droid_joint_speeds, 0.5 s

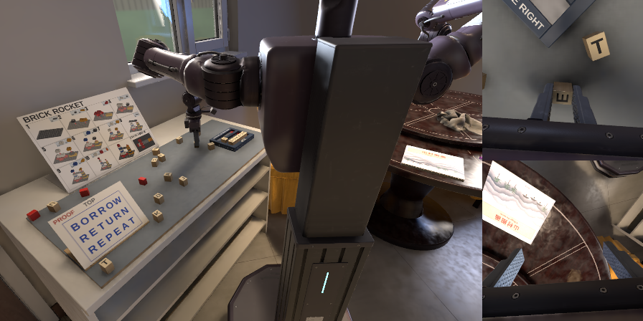R joints -4 130 -4 105 -70 36 112, 399 -466 279, 0 0 -100, 0 100 0, 110. L joints 99 50 -127 77 -62 12 -146, 529 385 37, 0 1 -100, -99 -10 0, 25. Torso joints 688. Base. Camera -506 201 582, 84 -2 -53, -3 -100 -1

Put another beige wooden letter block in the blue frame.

[0.00, 0.00, 0.00, 0.00, 0.00, 0.00, 0.00, 0.00, 0.16, 0.05, 0.05, 0.10, -0.16, 0.02, 0.05, 1.00, 0.000, 0.000, 0.000, 0.000]
